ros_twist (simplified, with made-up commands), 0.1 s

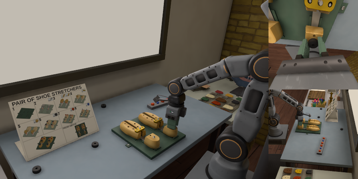R 327 -1 76, 0 0 -100, 20 -98 0, 28. Base. Camera -50 773 600, 57 -72 -40, -77 -64 5

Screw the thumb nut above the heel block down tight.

twist: {linear: {x: 0.000, y: 0.000, z: 0.000}, angular: {x: 0.00, y: 0.00, z: -2.10}}
gripper: {position: 0.017}
cmd_vel: {linear: {x: 0.000, y: 0.000}, angular: {z: 0.00}}
